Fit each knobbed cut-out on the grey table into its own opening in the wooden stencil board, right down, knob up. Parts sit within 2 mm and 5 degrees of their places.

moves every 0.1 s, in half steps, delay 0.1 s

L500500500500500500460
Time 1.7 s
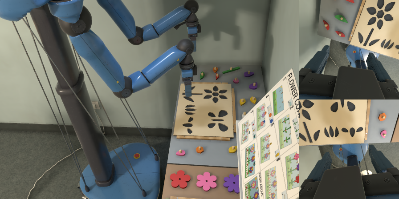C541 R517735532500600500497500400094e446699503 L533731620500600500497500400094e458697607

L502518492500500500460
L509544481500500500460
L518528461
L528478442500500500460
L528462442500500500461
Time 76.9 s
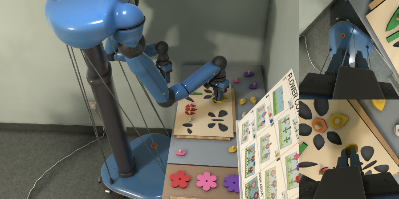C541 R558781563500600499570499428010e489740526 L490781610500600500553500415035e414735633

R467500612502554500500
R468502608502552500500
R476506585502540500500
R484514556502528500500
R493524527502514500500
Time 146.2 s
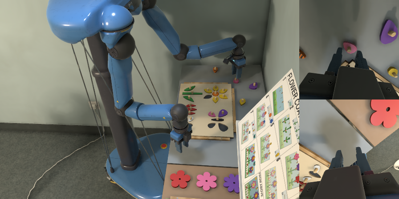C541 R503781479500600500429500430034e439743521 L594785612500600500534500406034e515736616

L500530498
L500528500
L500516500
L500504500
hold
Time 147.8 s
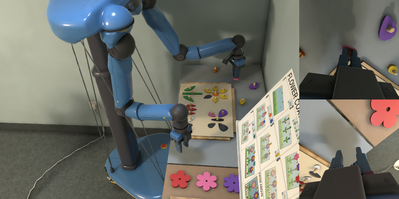C541 R503781479500600500429500430034e439743521 L593783609500600500531500405010e514736615

L448492410500524502500
L443500401500528502500
L443500399500528500500
L443500401498528500500
L441500401498528502500
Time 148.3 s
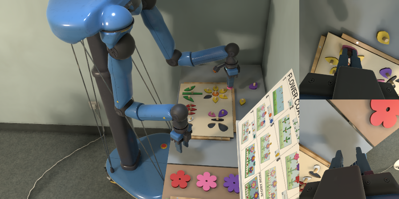C541 R503781479500600500429500430034e439743521 L578781583501600501508501400010e505739609

L443500399498528502500
L443502399500528500500
L443500401500528500500
L443500401498528500500
L445500398498526500500
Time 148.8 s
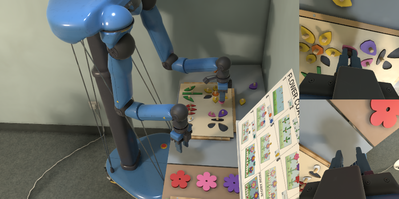C541 R503781479500600500429500430034e439743521 L562781556500600501481501402010e499740602

L443500399498526500500
L443498399498528502500
L445500404500528502500
L458506425500522500500
L473514449498514500500
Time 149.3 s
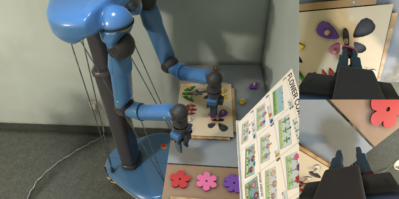C541 R503781479500600500429500430034e439743521 L547781529500600501456501410010e498738591

L487524475
L497530494
L500520502
L500508502
hold
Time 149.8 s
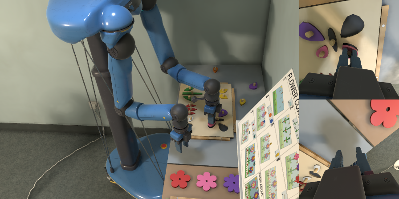C541 R503781479500600500429500430034e439743521 L544787524500600500453500412010e497737588

hold
L500506500
L500512500
L500512500
L500510500
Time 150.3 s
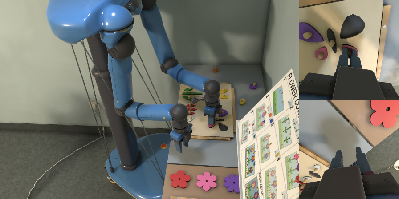C541 R503781479500600500429500430034e439743521 L544789524500600500453500412010e497737588

L500508500
L500508500
L500506500
hold
hold
L500502500500500500510
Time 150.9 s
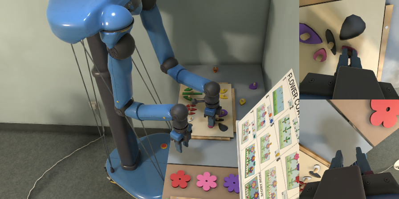C541 R503781479500600500429500430034e439743521 L544791524500600500453500412010e497737588

hold
hold
hold
hold
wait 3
L500476500
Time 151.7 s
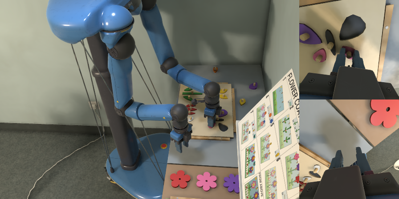C541 R503781479500600500429500430034e439743521 L544791524500600500453500412020e497737588

L502456502500500500514
L516456514500498500500
L532468532500496500500
L556484555500494500500
L574496573500490500500
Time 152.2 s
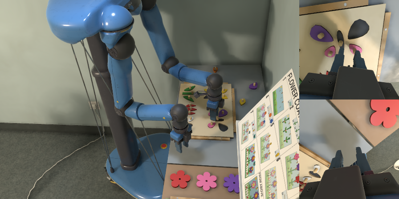C541 R503781479500600500429500430034e439743521 L549782529500600500454500411033e499737589

L583500580500490500500
L585500582502490500500
L583498582502490500500
L583498582500490500500
L583500580500488498500
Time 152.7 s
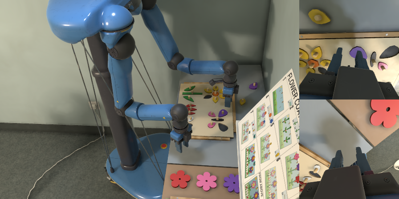C541 R503781479500600500429500430034e439743521 L572782551499600500463500407034e507736595

L585500580502488498500
L583500582502490500500
L583498582500490500500
L583498580500490498500
L583498580502490498500
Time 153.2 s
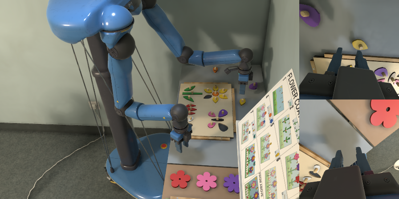C541 R503781479500600500429500430034e439743521 L596782574499600499473499404034e520731601

L583502582502490500500
L581504578500490500500
L562512561500492498500
L541518539500494498500
L518512518
